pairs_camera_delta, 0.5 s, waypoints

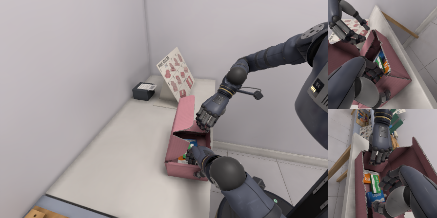R 183 72 637, -18 81 56, -68 31 -66, 34, tips 15 23 124, 21 71 125, 4 71 125, -13 72 122, -27 74 109. L 115 210 553, -30 67 68, -20 65 -73, 23, tips 15 -29 123, 21 -68 125, 4 -66 125, -12 -62 121, -27 -63 109. Base. Camera 543, -4 -83 -56

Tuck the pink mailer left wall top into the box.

R: position x=+2 y=+16 z=-20 rotation rx=-2.8 ry=+18.6 rz=+7.8 grip=+1 thumb thumb_x=+0 thumb_y=+0 thumb_z=+0 index index_x=+0 index_y=+0 index_z=+0 middle middle_x=+0 middle_y=+0 middle_z=+1 ring ring_x=+0 ring_y=+1 ring_z=+0 little little_x=+0 little_y=+0 little_z=+0 | L: position x=+0 y=+3 z=+1 rotation rx=-0.3 ry=+0.1 rz=-0.1 grip=-3 thumb thumb_x=+0 thumb_y=-1 thumb_z=+0 index index_x=+0 index_y=+3 index_z=-1 middle middle_x=+0 middle_y=+0 middle_z=+0 ring ring_x=+0 ring_y=+0 ring_z=+0 little little_x=+0 little_y=-1 little_z=+0 | base forward=+0 left=+0 turn_left=+0.0
